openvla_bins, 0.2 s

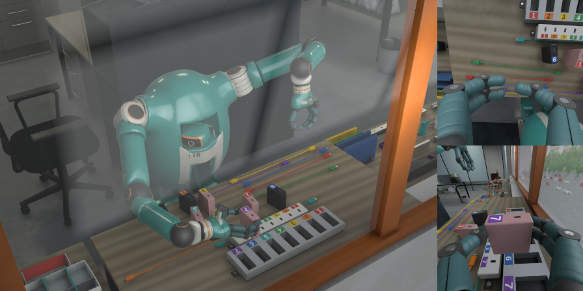R 92 229 1581, 84 -13 53, 52 45 -72, 65, tips 0 -43 145, 12 39 146, -12 40 146. L 310 -61 1851, 12 89 44, -85 32 -42, 14, tips 0 16 130, 12 -15 131, -12 -15 131. Base. Camera 1233, -4 -83 -55

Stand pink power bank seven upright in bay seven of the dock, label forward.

128 128 128 128 128 128 103 128 128 128 128 128 128 128 128 128 128 128 128 128 128 128 29 128 128 128 128 128 128 128 128 128 147 110 128
